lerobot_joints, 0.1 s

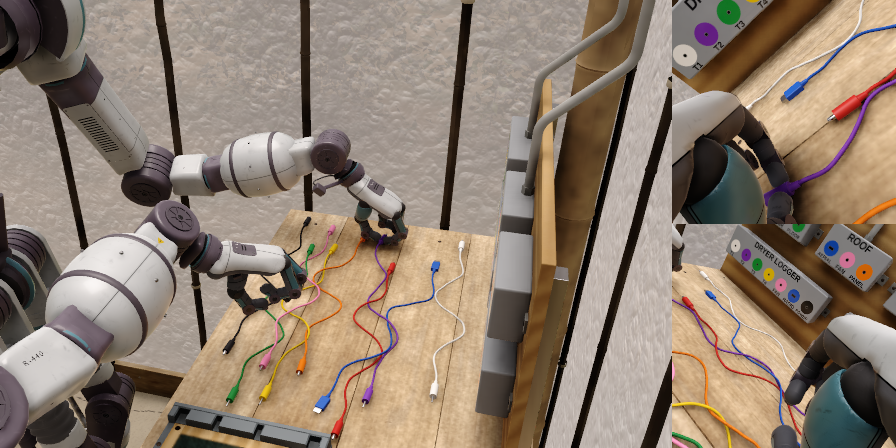R joints 49 55 -80 136 0 -71 77, 484 -100 119, 26 5 -97, 95 20 26, 11, tips 24 36 133, 26 81 135, 8 55 93. L joints 20 20 -7 96 23 -65 -11, 695 287 6, 9 9 -99, -95 29 -6, 0, tips 24 -44 132, 29 -70 135, 8 -56 79. Torso joints 569. Base. Camera 602 -1046 872, -1 85 -52, 100 2 0
{"right_j1.pos": 49.1, "right_j2.pos": 54.9, "right_j3.pos": -80.1, "right_j4.pos": 135.8, "right_j5.pos": 0.0, "right_j6.pos": -71.1, "right_j7.pos": 77.1, "right_grip.pos": 10, "right_thumb_x.pos": 24.2, "right_thumb_y.pos": 35.7, "right_thumb_z.pos": 133.4, "right_index_x.pos": 25.8, "right_index_y.pos": 80.6, "right_index_z.pos": 135.5, "right_middle_x.pos": 8.4, "right_middle_y.pos": 54.6, "right_middle_z.pos": 93.0, "left_j1.pos": 19.9, "left_j2.pos": 20.2, "left_j3.pos": -6.5, "left_j4.pos": 95.8, "left_j5.pos": 22.7, "left_j6.pos": -65.4, "left_j7.pos": -10.6, "left_grip.pos": 0, "left_thumb_x.pos": 24.1, "left_thumb_y.pos": -44.1, "left_thumb_z.pos": 132.0, "left_index_x.pos": 28.6, "left_index_y.pos": -69.8, "left_index_z.pos": 134.9, "left_middle_x.pos": 8.5, "left_middle_y.pos": -55.9, "left_middle_z.pos": 78.9, "t1.pos": 568.7, "forward.pos": 0.0, "left.pos": 0.0, "turn_left.pos": 0.0}

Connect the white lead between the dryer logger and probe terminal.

{"right_j1.pos": 49.1, "right_j2.pos": 54.9, "right_j3.pos": -80.1, "right_j4.pos": 135.7, "right_j5.pos": 0.1, "right_j6.pos": -71.1, "right_j7.pos": 77.0, "right_grip.pos": 9, "right_thumb_x.pos": 24.1, "right_thumb_y.pos": 35.7, "right_thumb_z.pos": 133.4, "right_index_x.pos": 26.4, "right_index_y.pos": 80.7, "right_index_z.pos": 135.2, "right_middle_x.pos": 8.4, "right_middle_y.pos": 54.6, "right_middle_z.pos": 93.0, "left_j1.pos": 19.7, "left_j2.pos": 20.1, "left_j3.pos": -6.5, "left_j4.pos": 95.5, "left_j5.pos": 22.7, "left_j6.pos": -64.8, "left_j7.pos": -10.8, "left_grip.pos": 0, "left_thumb_x.pos": 26.0, "left_thumb_y.pos": -53.6, "left_thumb_z.pos": 127.9, "left_index_x.pos": 29.4, "left_index_y.pos": -59.4, "left_index_z.pos": 130.0, "left_middle_x.pos": 8.5, "left_middle_y.pos": -55.1, "left_middle_z.pos": 79.5, "t1.pos": 568.3, "forward.pos": 0.1, "left.pos": 0.0, "turn_left.pos": 0.0}
